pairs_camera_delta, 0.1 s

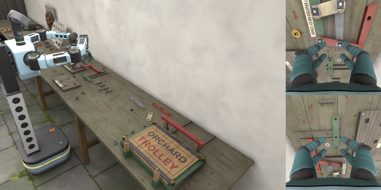R -510 -300 1961, -1 86 51, -79 31 -53, 36, tips 18 -26 131, 19 26 131, -19 27 131, -19 -27 131. L -664 -370 2152, -1 86 51, 79 -31 54, 37, tips 19 27 131, 19 -26 131, -19 -26 132, -19 27 132. Base. Camera 1797, 3 -85 -53

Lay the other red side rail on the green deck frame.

R: position x=+2 y=-1 z=+6 rotation rx=-0.4 ry=-0.1 rz=+0.1 grip=-1 thumb thumb_x=+0 thumb_y=+0 thumb_z=+0 index index_x=+0 index_y=+0 index_z=+0 middle middle_x=+0 middle_y=+0 middle_z=+0 ring ring_x=+0 ring_y=+0 ring_z=+0 | L: position x=+2 y=+0 z=+6 rotation rx=-0.4 ry=-0.1 rz=+0.1 grip=+1 thumb thumb_x=+0 thumb_y=+0 thumb_z=+0 index index_x=+0 index_y=+0 index_z=+0 middle middle_x=+0 middle_y=+0 middle_z=+0 ring ring_x=+0 ring_y=+0 ring_z=+0 | base forward=+35 left=+19 turn_left=+0.1
